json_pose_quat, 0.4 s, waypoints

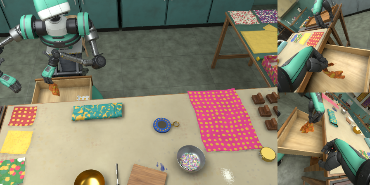R 472 -282 944, -7 4 -100, 38 92 1, 32, tips 15 23 124, 21 70 126, 4 71 125, -13 72 122, -28 73 109. L 407 -71 925, -2 -2 -100, -76 65 0, 0, tips 15 -40 125, 22 -50 126, 3 -50 126, -13 -47 122, -28 -49 110. Base. Camera 1759 421 2270, -66 8 -75, 10 99 1
{"right": {"position": [0.472, -0.282, 0.944], "rotation": [0.039, -0.193, -0.980, -0.014], "gripper": 0.032, "thumb": [0.015, 0.023, 0.124], "index": [0.021, 0.070, 0.126], "middle": [0.004, 0.071, 0.125], "ring": [-0.013, 0.072, 0.122], "little": [-0.028, 0.073, 0.109]}, "left": {"position": [0.407, -0.071, 0.925], "rotation": [0.012, 0.418, -0.908, 0.007], "gripper": 0.000, "thumb": [0.015, -0.040, 0.125], "index": [0.022, -0.050, 0.126], "middle": [0.003, -0.050, 0.126], "ring": [-0.013, -0.047, 0.122], "little": [-0.028, -0.049, 0.110]}, "base": [0.000, 0.000, 0.000]}

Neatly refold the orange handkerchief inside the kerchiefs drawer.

{"right": {"position": [0.470, -0.266, 0.943], "rotation": [0.090, -0.275, -0.956, -0.037], "index": [0.021, 0.071, 0.125], "ring": [-0.012, 0.072, 0.122], "little": [-0.028, 0.074, 0.109]}, "left": {"position": [0.411, -0.066, 0.931], "rotation": [0.021, 0.469, -0.883, 0.018], "thumb": [0.016, -0.054, 0.121], "index": [0.021, -0.043, 0.123], "middle": [0.004, -0.047, 0.124]}}
